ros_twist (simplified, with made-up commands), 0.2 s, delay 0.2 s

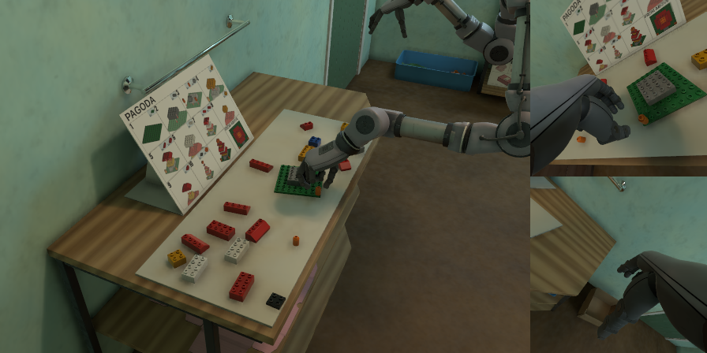R 401 -304 993, 1 -10 -100, 100 1 1, 96, tips 15 -12 123, 26 105 124, 5 106 125, -16 106 122, -40 102 103. L 391 433 831, 2 2 -100, -95 -32 -3, 32, tips 15 -24 124, 23 -71 126, 5 -70 125, -11 -41 63, -27 -39 56. Base. Camera 96 1397 1583, 34 -73 -59, -91 -42 0

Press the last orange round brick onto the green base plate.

right_twist: {linear: {x: 0.000, y: 0.000, z: 0.000}, angular: {x: 0.00, y: 0.00, z: 0.00}}
right_gripper: {position: 0.096}
right_thumb: {thumb_x: 0.000, thumb_y: 0.000, thumb_z: 0.000}
right_index: {index_x: 0.000, index_y: 0.000, index_z: 0.000}
right_middle: {middle_x: 0.000, middle_y: 0.000, middle_z: 0.000}
right_ring: {ring_x: 0.000, ring_y: 0.000, ring_z: 0.000}
right_little: {little_x: 0.000, little_y: 0.000, little_z: 0.000}
left_twist: {linear: {x: -0.015, y: 0.248, z: -0.004}, angular: {x: -0.03, y: 0.03, z: 0.66}}
left_gripper: {position: 0.032}
left_thumb: {thumb_x: 0.000, thumb_y: 0.000, thumb_z: 0.000}
left_index: {index_x: 0.000, index_y: 0.000, index_z: 0.000}
left_middle: {middle_x: 0.000, middle_y: 0.000, middle_z: 0.000}
left_ring: {ring_x: 0.001, ring_y: 0.005, ring_z: 0.002}
left_little: {little_x: 0.000, little_y: 0.000, little_z: 0.000}
cmd_vel: {linear: {x: 0.000, y: 0.000}, angular: {z: 0.00}}
